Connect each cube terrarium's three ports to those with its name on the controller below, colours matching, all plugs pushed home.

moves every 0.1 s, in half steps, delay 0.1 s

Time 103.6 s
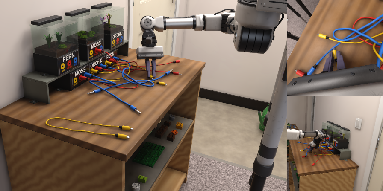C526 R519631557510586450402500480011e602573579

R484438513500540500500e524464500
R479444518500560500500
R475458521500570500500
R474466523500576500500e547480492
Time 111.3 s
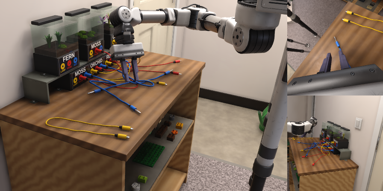C526 R500613495523586454410500456024e563569573

R512548443500472500500e453526476
R506544462500486500500e471518485
R502536479500494500500
R501520492
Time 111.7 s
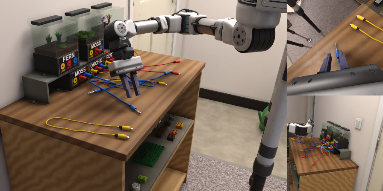C526 R502622485531586459419500441024e553573568

hold
R500500500
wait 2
R498514498
R497530494
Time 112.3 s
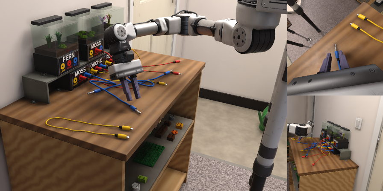C526 R502624485531586459420501440024e552575568

R497538494
R499536496
R500528500
R500520500500500500476
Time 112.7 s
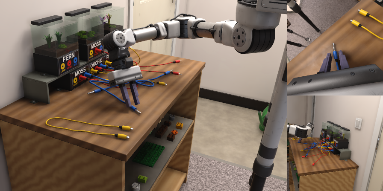C526 R502630484531586459420501440024e551578567

hold
hold
hold
R500502500500500500500
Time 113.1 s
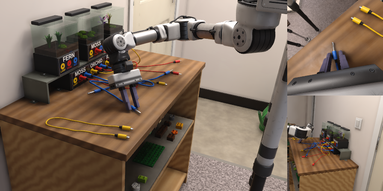C526 R501632484531586459420500440019e552580567

hold
R502500500
R502484502e500486502
R501464504500502500500e501476504
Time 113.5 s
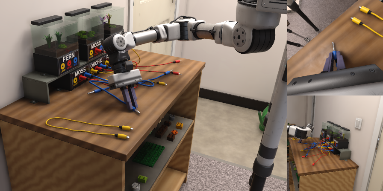C526 R501632484531586459420500440011e552580567

R496436513500512500500e515464514
R494424525500524500500e530462521
R489428543500542500500e554464529
R488446549500558500500e575474534
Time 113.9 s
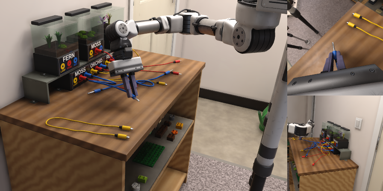C526 R501620487526586456414500450011e554574569

R485460553500568500500e581480531
R485468553500570500500e584480528
R483470554500570500500e583478524
R485472555500570500500e580472518
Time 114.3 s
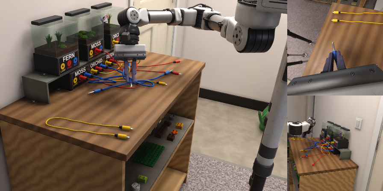C526 R497612498503586449400500494011e569569575

R486476557502570500500
R484476560502572500500
R482476562502572502500e568464506
R485478564500572502500e559458500
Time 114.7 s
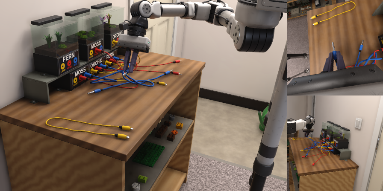C526 R494606510479586454409500542011e584563579

R487482565500570500500e555456499
R487484567500570500500e548454496
R488486569502572500500e537452493
R490490569502572500500e529450491
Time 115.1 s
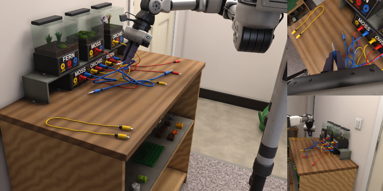C526 R491603523459586469439500579011e596555579

R488490569500572500500e521448490
R490492571500572500500e514448489
R490494573500572500500e502454489
R490496573500572500500e492456489
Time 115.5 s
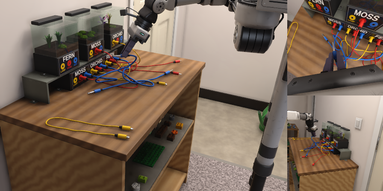C526 R489601537450586492484500599011e600545577

R487498575500570500500
R485502576502564500500
R478510571500550498500
R472514562500534500500
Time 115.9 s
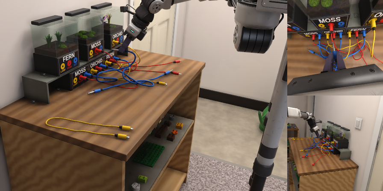C526 R486601551452586515530500595011e598538576

R471518544500518500500
R475516529e474506501
R480510514500502500500
R485504509
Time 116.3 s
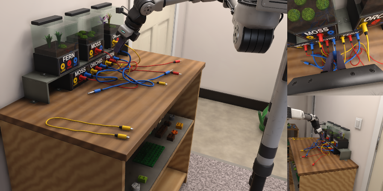C526 R480604560454587520541500591011e592540576

hold
R496500501
hold
hold
R487500504
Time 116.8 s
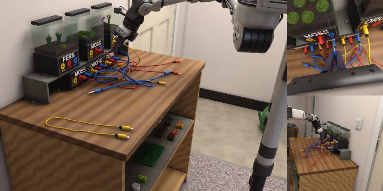C526 R479605560454586520541500591011e590540576

R473500511502502502500
R470500511
R475500510
R481498509
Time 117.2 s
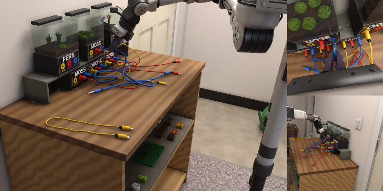C526 R474605562454586521542500591011e587541576

R485500509
R483500507
R479500510e484500499
R474500513e484500499
